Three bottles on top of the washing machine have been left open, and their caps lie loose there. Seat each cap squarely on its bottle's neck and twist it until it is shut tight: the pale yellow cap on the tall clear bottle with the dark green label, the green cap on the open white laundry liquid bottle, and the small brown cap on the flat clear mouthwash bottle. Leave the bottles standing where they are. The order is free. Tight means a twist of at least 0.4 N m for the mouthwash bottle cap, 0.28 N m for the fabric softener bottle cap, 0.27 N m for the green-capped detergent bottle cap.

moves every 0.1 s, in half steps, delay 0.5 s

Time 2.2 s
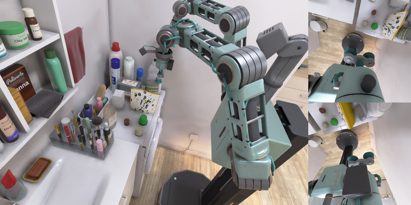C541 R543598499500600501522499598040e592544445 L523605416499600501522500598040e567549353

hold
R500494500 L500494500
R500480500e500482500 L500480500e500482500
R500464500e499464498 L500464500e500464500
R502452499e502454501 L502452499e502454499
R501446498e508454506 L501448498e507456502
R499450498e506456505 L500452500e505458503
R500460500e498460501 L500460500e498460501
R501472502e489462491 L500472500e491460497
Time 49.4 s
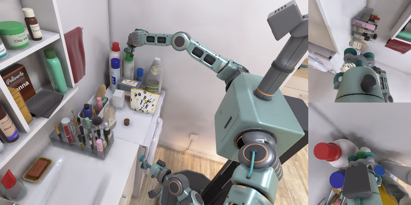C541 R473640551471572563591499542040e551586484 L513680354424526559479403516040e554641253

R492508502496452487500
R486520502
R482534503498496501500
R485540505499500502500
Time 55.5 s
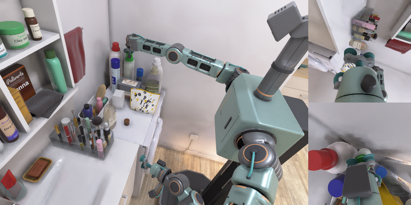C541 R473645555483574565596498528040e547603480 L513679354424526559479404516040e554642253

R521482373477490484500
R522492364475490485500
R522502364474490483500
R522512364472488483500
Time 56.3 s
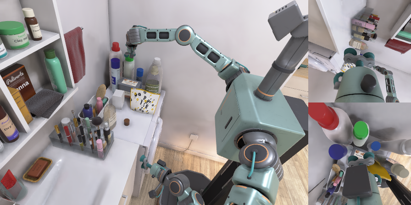C541 R478637523487586549593493537040e552576476 L513679354423526559479403516040e554641253

R518580384476490490500
R518588391476492490500e481536506
R517592395478492490500e476548505
R516602406481490491500
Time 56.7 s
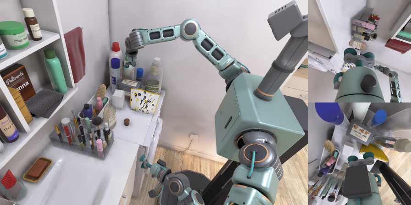C541 R482643495492594532588491546040e555568472 L513679354424526559479403516040e554641253

R515614416481490493500
R510624435484494496500
R508626450486494496500
R508620464489494497500
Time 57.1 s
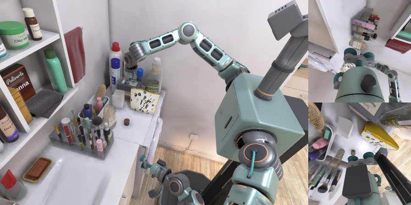C541 R485659471497599517584493554040e552571471 L513679354424526559479403516040e554641253

R505600476491496498500
R504574484494498500500
R503548491
R501524496498500501500
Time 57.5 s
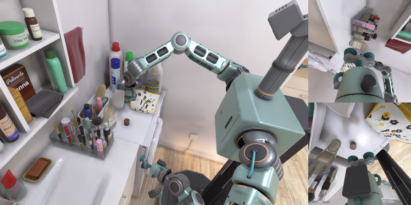C541 R488683455501600505580496559040e546585471 L513679354424526559479403516040e554641253

R501512498
hold
hold
hold
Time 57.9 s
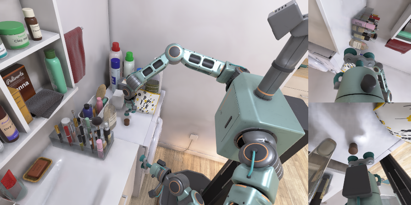C541 R489702450503600500579498562040e542601468 L513679354424526559479403516040e554641253

hold
hold
R500498500
hold
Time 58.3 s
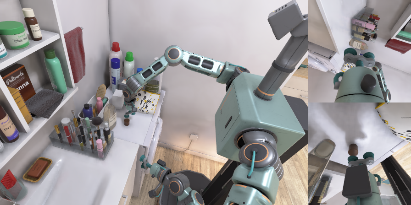C541 R489704449503600499579498562040e542602468 L513679354424526559479403516040e554641253

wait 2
R502512499501500504460
R503524497502500506500
R503532495
R501530496
R501526498
R502522499
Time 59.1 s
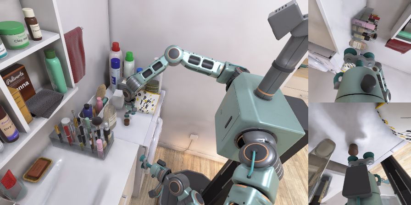C541 R489704449502600499579499562040e542602468 L513679354424526559479403516040e554641253

R500516500
R500512500
R500508500
R502506501
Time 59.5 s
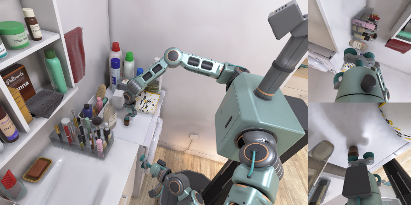C541 R489709449500600500579500562000e542605468 L513679354424526559479403516040e554641253

R502506501
R501508502
hold
hold
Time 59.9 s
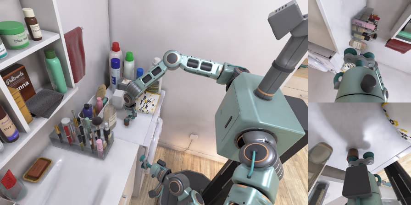C541 R489713448499600500579501562000e541608467 L513679354424526559479403516040e554641253

R502486501505498494500
R505458503505496494500
R507420504505492494500
R512392507505490494500 L501500502
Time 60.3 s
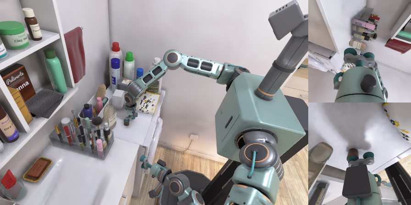C541 R489713448498600498579503562000e542608469 L514679354424526559479403516040e554641253

R513374509506484492500e518410505 L500500513501498502500
R511370509506474492500 L492502529501496504500
R501366510506456492500 L481506556504494505500
R488368510505438494500 L473510577504492507500
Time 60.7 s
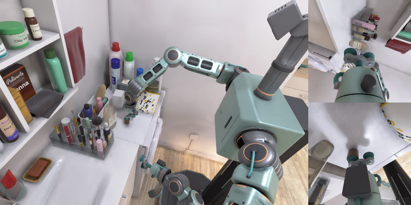C541 R489708449498600499577502563000e542605470 L513680354424526559479404516040e554641253

R467378510505428494500 L470512590505492509500e460584599
R442398507505428496500 L471512594505492509500e468580605
R407436504505442496500 L470512596505490509500e474572610
R382474503508458498500 L468512597505490509500e478562615
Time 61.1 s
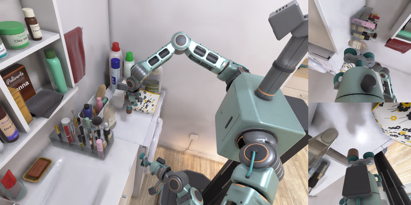C541 R492682450498600500567501575000e547586474 L512680358422524558481403515040e552645256

R380498502506468500500 L466512598507492508500e483552613
R396504500507476502500 L468512597507492508500e489544610
R429502498507482502500e470614448 L471512600505492509500e495538610
R458500498507488502500e485590477 L474510597505492511500
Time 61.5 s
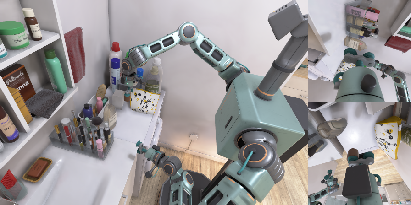C541 R483658452499600500523500597000e551571466 L506682377418517554486402510040e544660275

R480500502 L478508588505494509500
R490504501504498501500 L478508575504494507500
L482506553504496505500
R498504499 L489504533503498503500
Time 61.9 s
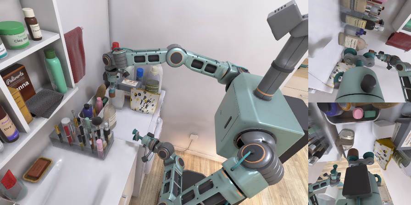C541 R460656452501600500501500600000e540591447 L499685398414510550492400505040e540671299

R499502498508500500500 L496500514
R502500499509500502500
R502500499
R500500500508502500500 L500500500
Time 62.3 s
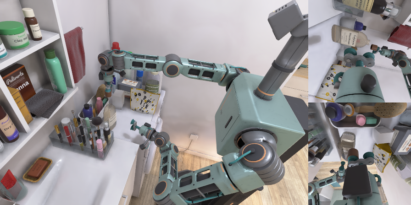C541 R456656452500600500497500600000e538604445 L495687415411502545498400501040e540676319

hold
R500502500506500500500
hold
hold
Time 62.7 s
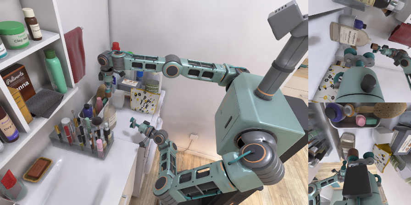C541 R456656452499600501497499600000e538604444 L494687418411501545499400501040e541677324

R504500486 L487502506
R509502472 L470506513500498500500
R512508455 L454510522500496500500
R515514445504502499500 L443512527500496500500
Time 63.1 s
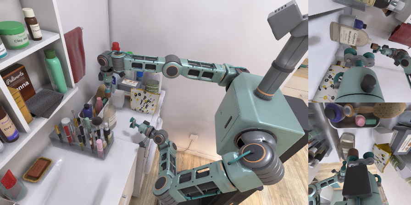C541 R456656452500600502497498600000e538605444 L494687418411501545499400501040e541677324

R513524459 L438512531500496500500e496492535
R508532479 L438510529e496492537
R502528493 L440508530499498498500e494488535
R500518500504500501500 L442506530e494486535
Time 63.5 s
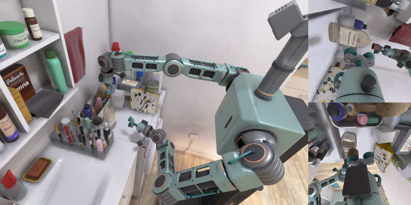C541 R457657447499600502497498600000e539600441 L488688421410501544499400500040e540676327

R500512500 L456504521
R502510499 L472500512
R502512499
R502512499 L496500501
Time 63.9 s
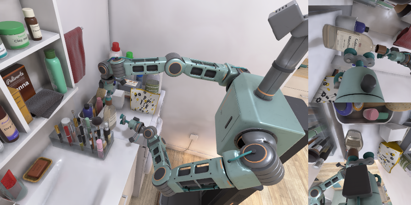C541 R459662441500600502498498600000e539599439 L477690426409500542500400500040e539674333

R500510500
R500508500
R500510500 L500500500
R500512500
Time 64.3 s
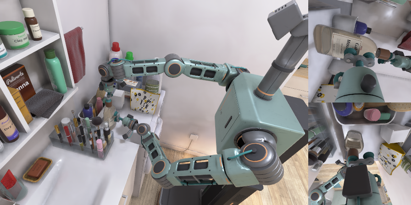C541 R459665441500600501498499600000e539600439 L469691430409501541499400500040e538672339

hold
hold
hold
hold
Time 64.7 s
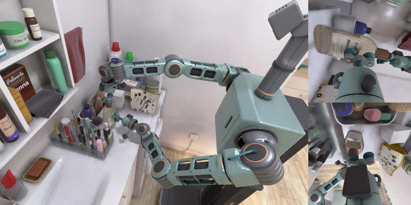C541 R459666441499600501498499600000e539602439 L469691430409501541499400500040e538672339

L496502501
hold
hold
hold
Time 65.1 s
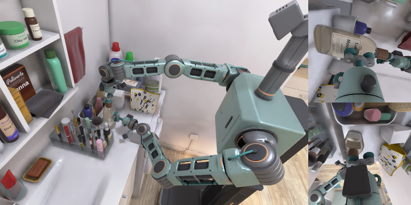C541 R459666441499600501498499600000e539602439 L469691430409501541499400500040e538672339

R502530499508500500500
R502546499510502499500
R504548499510512499500 L498502499
R505544496510526497500
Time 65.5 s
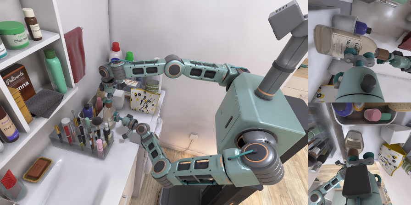C541 R459666441499600501498499600000e539602439 L468691430409501541499400500040e538672339

R509538495507548496500
R513536494507566496500e499526488
R516534491507576496500e499530484 Le501502502
R515534487507576496500e499532482
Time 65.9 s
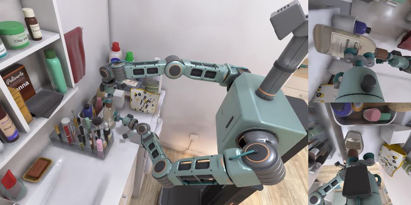C541 R459668442498600502499498600000e539603439 L469690430409501541499400500040e538672340

R514532485507576496500e500532479 L492502502500500500500e504490505
R514532485505578496500e500540477 Le504494505
R512530484505578494500
R511530482505578494500e500522487
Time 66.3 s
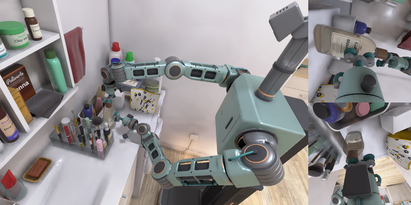C541 R461669441499600501536499593000e539604439 L469691430409501541499400500040e537673339

R509530481505576494500e501514489 Le500502500
R507530481502576493500e499508490
R503530480502576493500e502512491 Le505490503
R503530482500576494500e500512492
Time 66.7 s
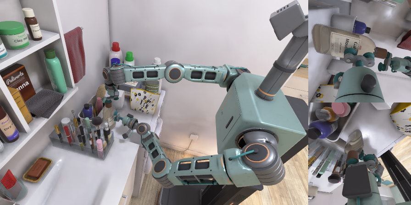C541 R464669439499600501584500555000e539608435 L469690430409501541500400500040e538672340

R501530481500576494500e500510494
R499530482500578494500e501514496 Le500496500
R495530483498578494500e500514494 L492504500
R493530483496574495500e499518498 Le505492503
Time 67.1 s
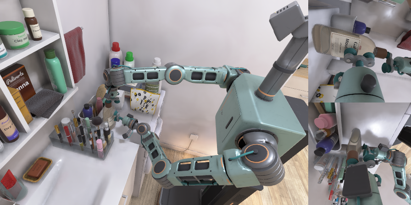C541 R465669435499600501600501503000e539608433 L469690430409501541499400500040e538673339

R494528487496560495500e498516499
R493528492496544495500e499512504 Le503492503
R497528497496524495500e497512505
Re498514507 Le503492503
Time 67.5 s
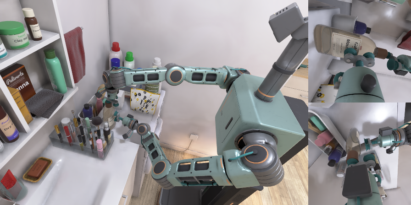C541 R465669432499600502589502455000e539608432 L469690430409501541500400500040e537673339

hold
hold
R502518499493500496530
R502508499494500495500e499488511
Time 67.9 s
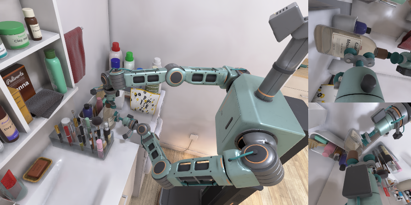C541 R463669430499600502565502424000e539608430 L469690430409501541500400500040e537673339

R498504501e500480513
R500500500497500497500
R502490499
R502482499
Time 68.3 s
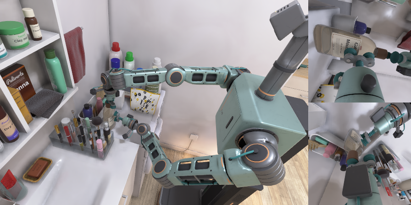C541 R463669430498600502564503423000e539608430 L469690430409501541500400500040e538672340

R501478502
R501474502498496499500
R503478503498474499500
R509486508498448499500
